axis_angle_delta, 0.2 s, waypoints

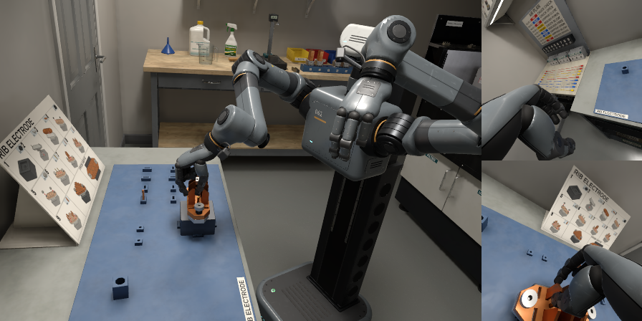R 649 42 141, -4 2 -100, 75 -66 -4, 5, tips 16 31 123, 25 59 125, 6 45 63, -14 43 57. L 474 355 375, -1 0 -100, -88 -47 1, 35, tips 17 -21 124, 26 -72 125, 6 -72 124, -13 -40 67. Base. Camera 991 779 650, -49 -74 -45, -85 51 9

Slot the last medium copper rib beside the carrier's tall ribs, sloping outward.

right position: 0.1 0.0 0.0; gripper: 0.0; thumb: 0.0 0.1 0.0; index: 0.0 -0.1 0.0; middle: 0.0 0.0 0.0; ring: 0.0 -0.1 0.0
left position: 0.0 0.0 0.0; gripper: 3.5; thumb: 0.0 0.0 0.0; index: 0.0 0.0 0.0; middle: 0.0 0.0 0.0; ring: 0.0 0.0 0.0
base: 0.0 0.0 0.0
